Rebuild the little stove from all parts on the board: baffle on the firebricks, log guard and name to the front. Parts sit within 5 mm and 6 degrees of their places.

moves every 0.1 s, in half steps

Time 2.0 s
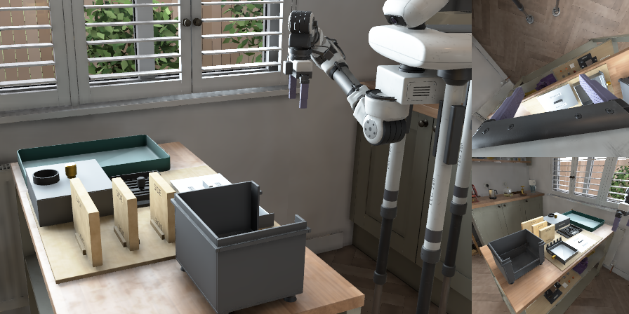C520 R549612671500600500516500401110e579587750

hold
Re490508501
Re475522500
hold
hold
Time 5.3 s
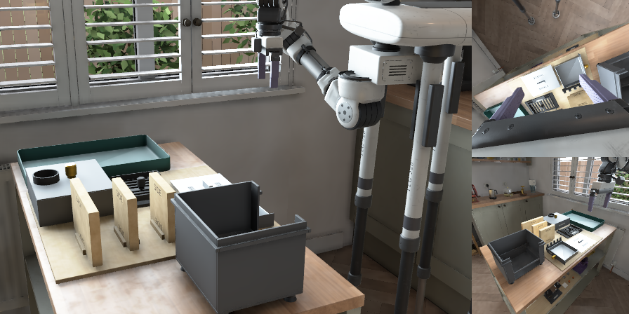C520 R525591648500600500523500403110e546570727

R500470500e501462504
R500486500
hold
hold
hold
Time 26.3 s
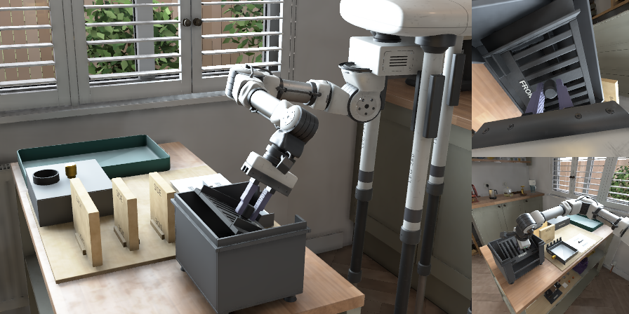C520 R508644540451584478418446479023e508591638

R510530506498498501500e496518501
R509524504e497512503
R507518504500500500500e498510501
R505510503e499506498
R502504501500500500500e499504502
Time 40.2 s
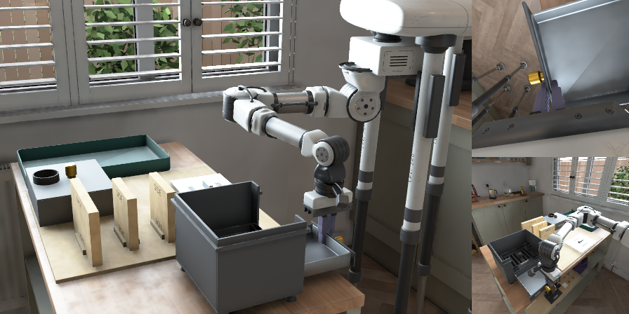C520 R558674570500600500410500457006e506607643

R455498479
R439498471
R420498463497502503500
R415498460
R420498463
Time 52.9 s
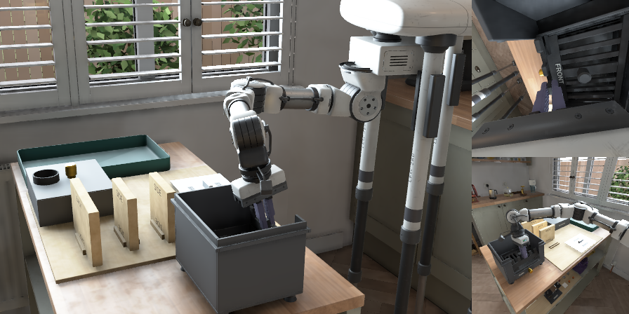C520 R522652546522597510412524459007e510598630

R495504503
R494504502499500504500
R496504499496500509500
R499498498493500512500
R504502499491500519500
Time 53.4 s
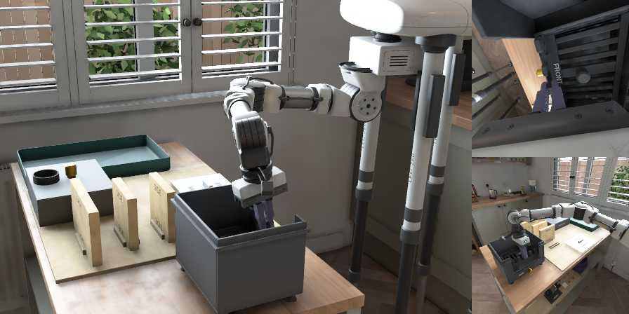C520 R521654546517598508411519459007e510598632

R506508500488500524500
R507512502490500523500
R507510502491500519500
R504508501495500512500
R502506501
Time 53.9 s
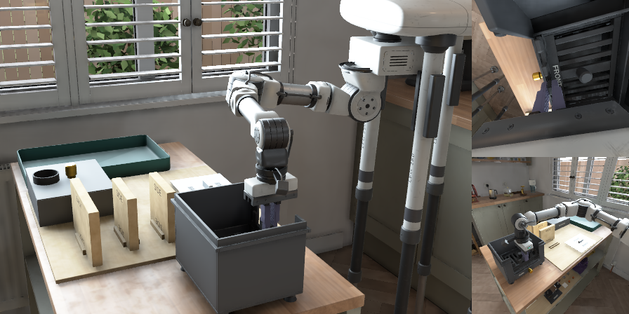C520 R523657546500600500409500458007e509594636

R500504500
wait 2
R500504500500500500514
hold
R500502500
R500500500
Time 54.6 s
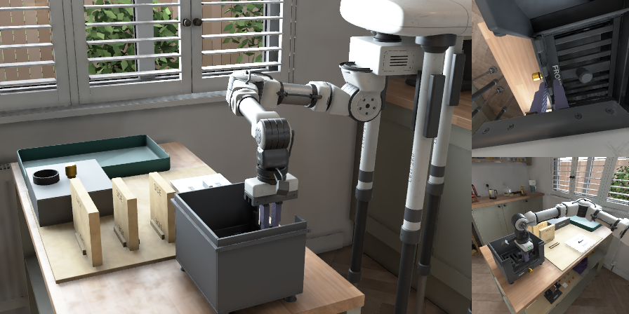C520 R523657546500600500409500458020e509594636

R500498500
R502496499
hold
hold
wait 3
R500486500
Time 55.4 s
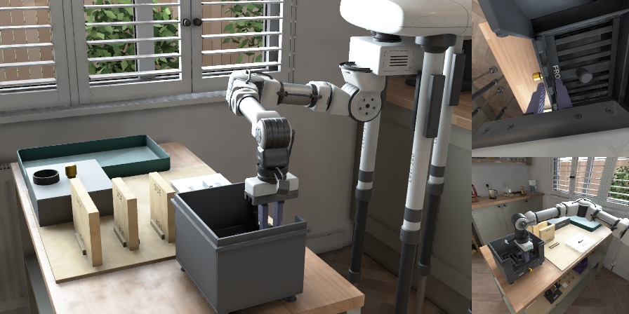C520 R523656546500600500409500458021e509594636

R499468502
R489448505
R476438512500500500530
R448430524500502500500
R421426539500504500500
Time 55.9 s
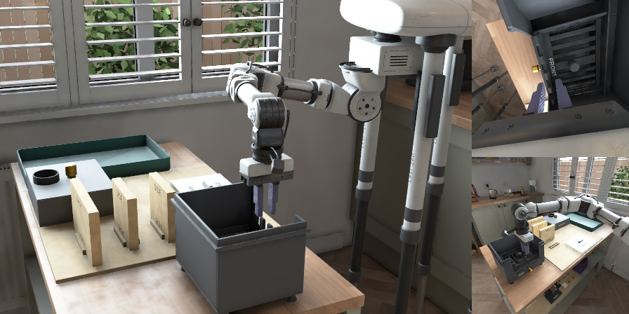C520 R518644549500600500409500458021e509588639

R404426552
R396434562500504500500
R395454571502504499500
R392474578502504499500
R391494582500504500500
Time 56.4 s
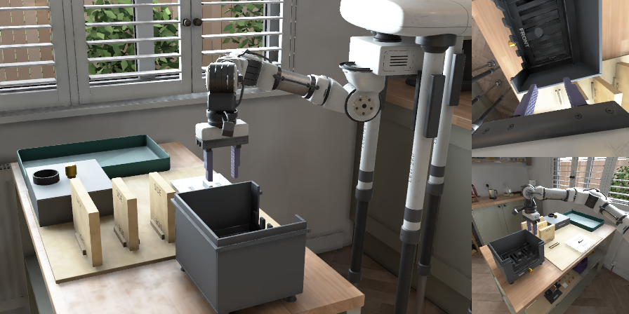C520 R495630563500600500408500461051e507583653

R392510584500504500500
R394524586501504502500
R396532585501506502500
R399534587
R401536586500504500500
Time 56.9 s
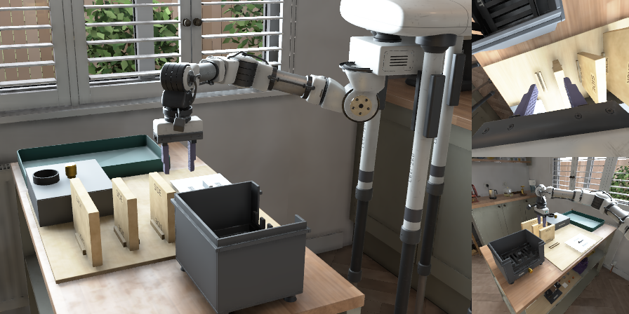C520 R466635586500600500406500465051e505588667

R407534580500504500500
R419532569
R441522551502502501500
R463514532502502501500
R483506515
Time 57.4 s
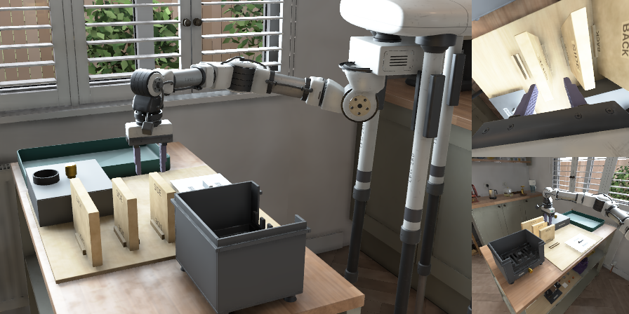C520 R448642602500600500406500467051e505592671

hold
hold
hold
B503499501
B514498505
B529495510
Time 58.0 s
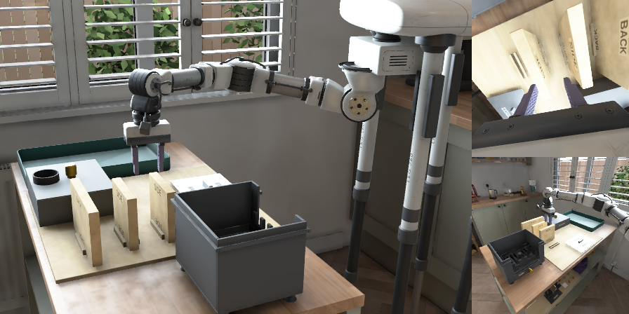C520 R447642602500600500405500467051e503592671

B544493514
B554490517
B561490520
B563490521
B560490520
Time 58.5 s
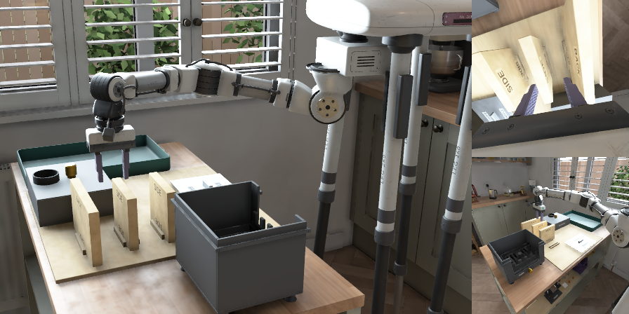C520 R424642587500600500408500461051e477592659

B552491517
B540493513
B525496509
B510498504
hold
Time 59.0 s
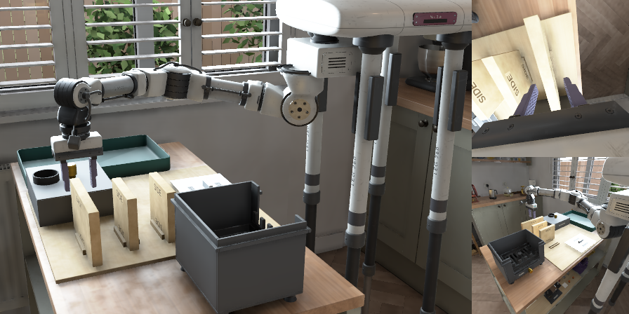C520 R409642576500600501410501457051e459592651

hold
hold
hold
hold
hold
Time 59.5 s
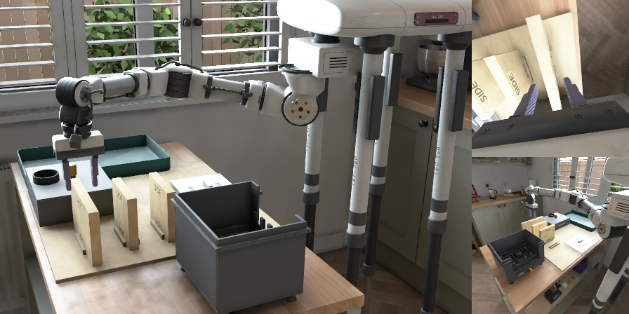C520 R410642576500600500409500458051e460592651

hold
hold
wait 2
R501516502
R501532504
R501544504
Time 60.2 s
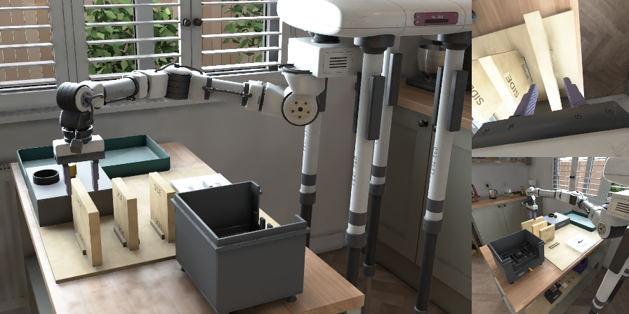C520 R410646577500600500409500458051e459593652

R501542502
R502530499
R500514500
hold
hold
R500500500500500500460
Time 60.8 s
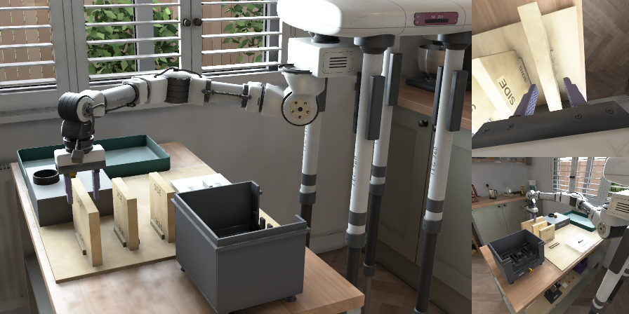C520 R410651577500600500409500458051e459596653

R500500500500500500460
R500500500500500500460
hold
R500500500500500500460
hold
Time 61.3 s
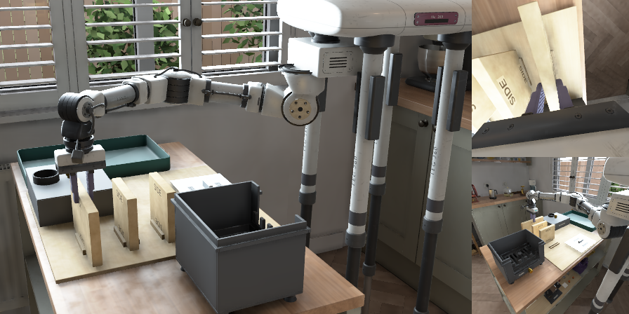C520 R410651577500600500409500458023e459596653

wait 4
R500486500
R501468498
R512440489
R525418477
R545402459
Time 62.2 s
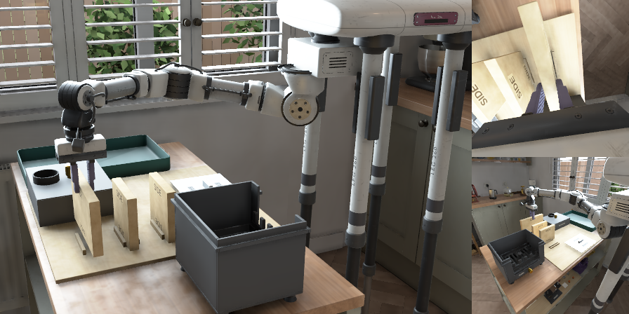C520 R412642575500600501409500458023e460592651

R561396443500498500500
R571398434501496502500
R577402432
R582410433
R588416433
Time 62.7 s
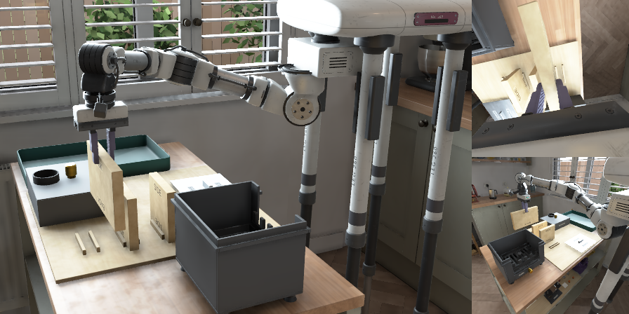C520 R428620561499600501410500456023e464579640

R597426435502500501500
R604432438
R610440440502500501500
R613446443
R618458446502500501500
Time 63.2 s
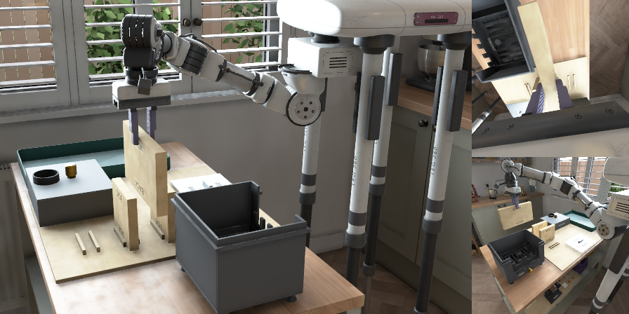C520 R453603545498600503410500456023e471570627

R623468447
R621484448502502499500
R611496452500502500500
R585510463
R557518475500500500500
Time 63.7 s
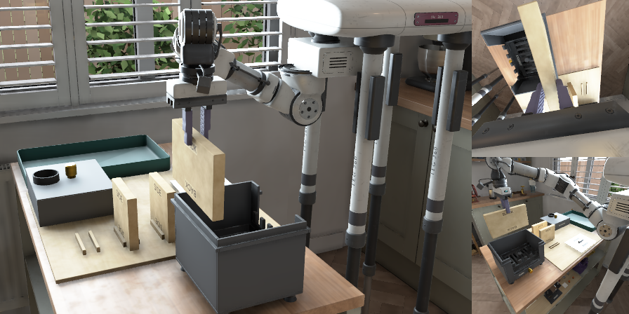C520 R484599532497600504409499458023e478566616

R527514487
R511506495
hold
hold
hold
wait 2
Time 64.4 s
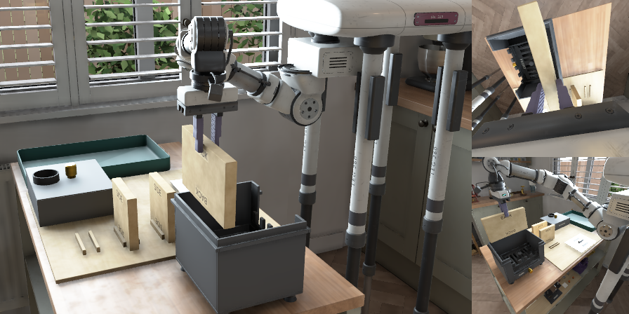C520 R488602530498600504409500458023e479567614

hold
hold
R501496502
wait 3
R500506500
R500514500
R502520499
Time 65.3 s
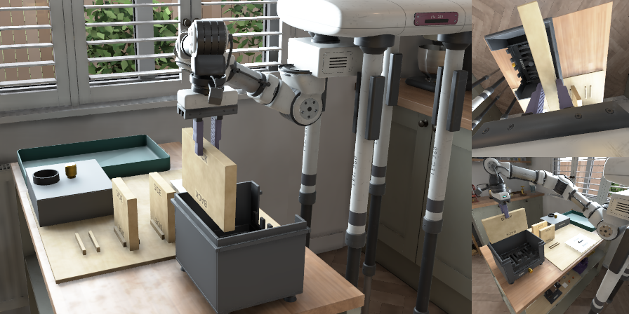C520 R488603530498600505409500458023e478568614

R503518497
R505516495
R503514495
R499520498
R495532503496500499500
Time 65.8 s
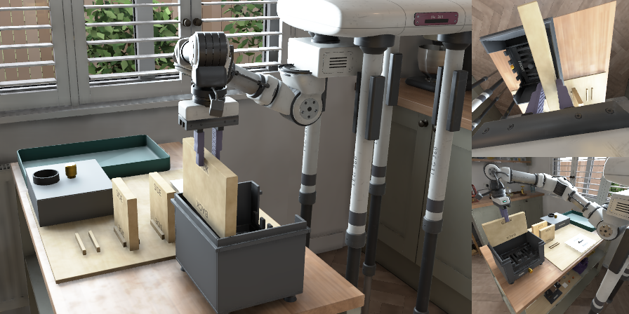C520 R488609529498600505409500458023e477570614

R491550504493500498500
R489562505493500498500
R488570503496500499500
R489570499
R495560497499500502500
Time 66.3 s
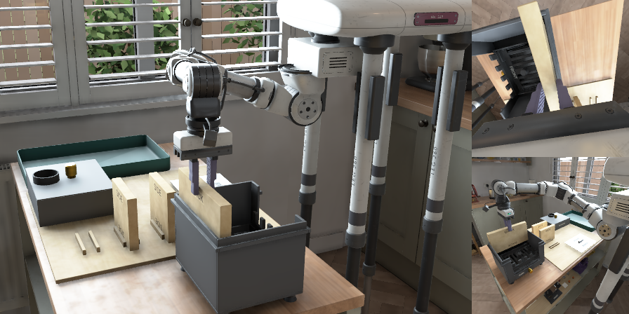C520 R485627529499600500409499458023e471577618

R498546499
R500534500500500500500
R498528501501500498500
R500520500501500498500
R501512502
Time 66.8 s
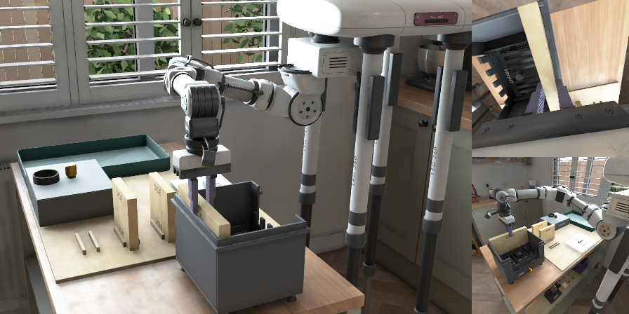C520 R485635529500600500409500458023e470582618

R501504502
hold
R500504500
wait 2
R500506500500500500514
R500504500
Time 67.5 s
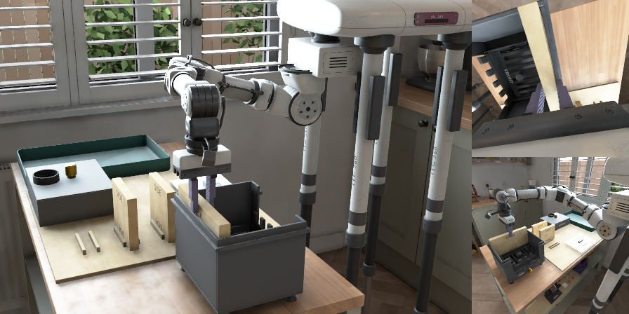C520 R485635529499600500409499458023e470582618

hold
R500502500
R501498502
R501494502
hold
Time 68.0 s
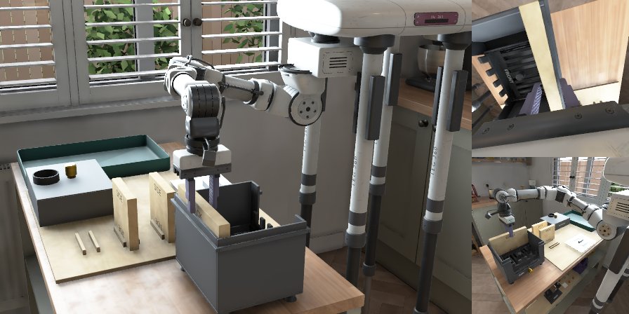C520 R485635529499600500409499458037e470582618

hold
hold
hold
R500486500
R500474500
R497464505
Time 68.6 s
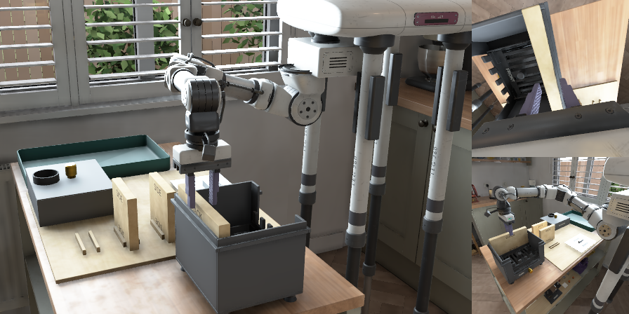C520 R485631530499600500409499458037e470581618

R490464515500500500514
R471466539
R453470564
R433474584
R419482594
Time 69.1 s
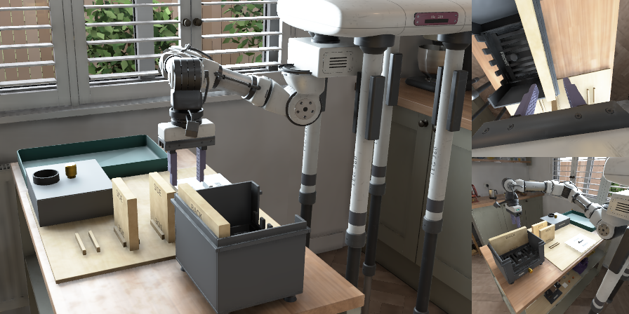C520 R475623543499600500409499458051e467577630

R412496598
R410510598
R411522596
R413532593
R414542591
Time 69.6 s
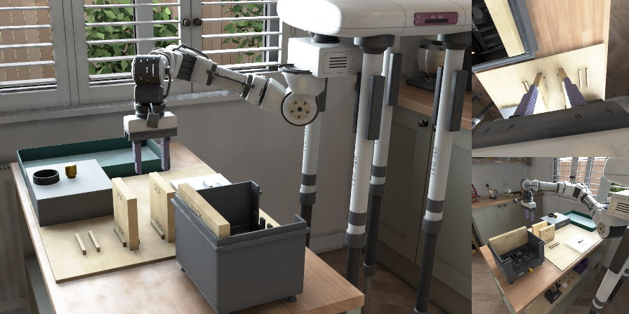C520 R452628567500600500409499458051e463580655

R416548588
R419552583
R425552576
R443546558
R463536539
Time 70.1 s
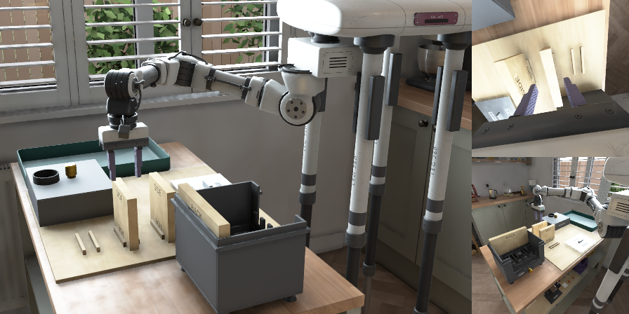C520 R435640586500600500409500458051e462588671

R484522519
R493510506
R500502500500500500500
hold
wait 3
R500514500
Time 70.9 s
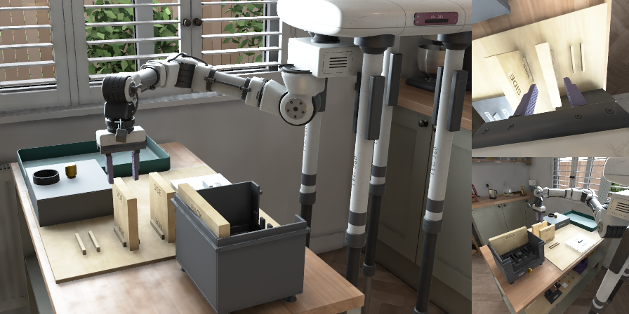C520 R433642587500600500409500458051e462590673

R499530498
R499544498
R499544498
R500532500
R500514500
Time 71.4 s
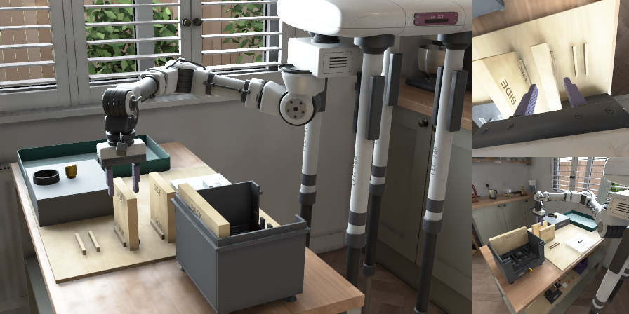C520 R433650587500600500409500458051e462594673

hold
hold
R500500500500500500460
R500502500502500499460
R500502500502500499460
R500500500500500500460
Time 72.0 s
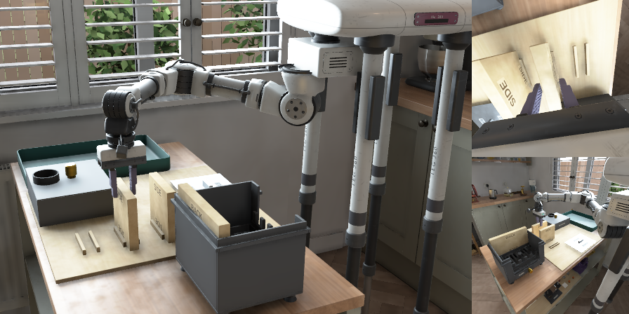C520 R433651587500600501409500458028e461594672

R500498500498500501465
hold
hold
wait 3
R500486500
R502468499500498500500
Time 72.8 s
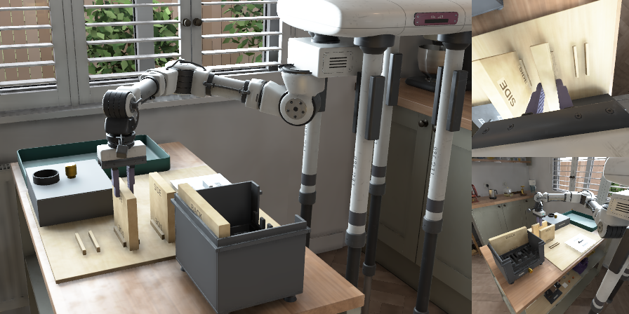C520 R433651587500600500409500458023e462594673

R507436496500492500500
R515410488500484500500
R527390478500472500500
R538384471500458500500
R548384471500450500500
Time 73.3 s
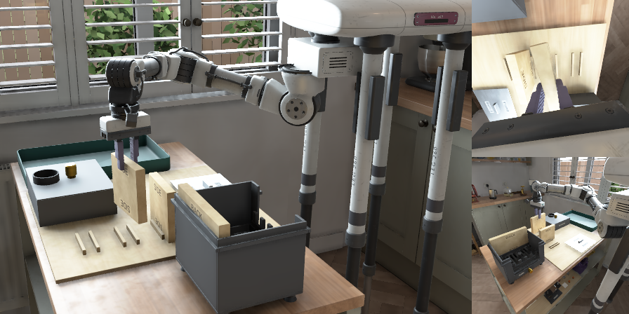C520 R437632584500600500416500445023e463584669

R555390473500446500500
R564400477500442500500
R573410479500440500500
R582422481500438500500
R590434480500438500500
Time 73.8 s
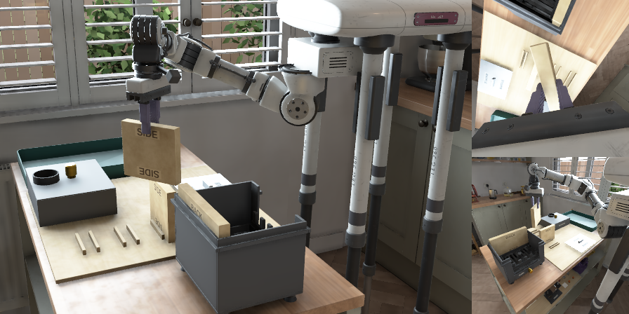C520 R453607578500600500453500412023e466574663

R597446477500438500500
R602454471500438500500
R604464464500440500500
R605474458500442500500
R602488455500442500500
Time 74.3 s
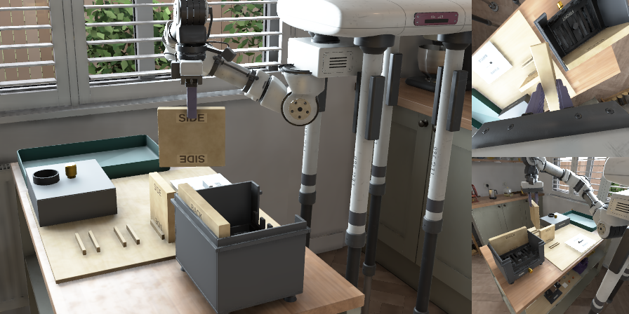C520 R478595571500600500505500400023e467570652

R591500453500446500500
R570512461499458498500
R546518471499470498500
R521514486500484500500
R507506496
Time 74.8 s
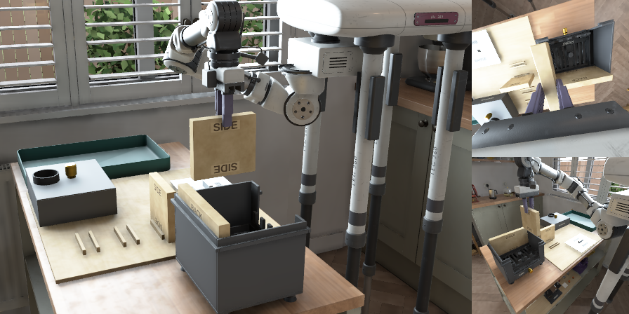C520 R496597561500600500543500410023e467572640

R500500500
hold
hold
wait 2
R500508500
R500524500
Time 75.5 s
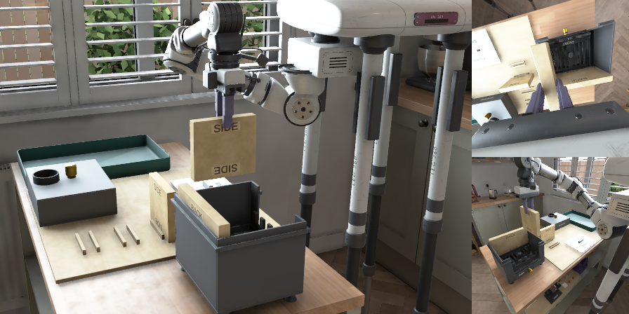C520 R496598561500600500543500410023e467572640

R501550502
R499568502
R498582507500502500500
R500586508502502499500
R501586510
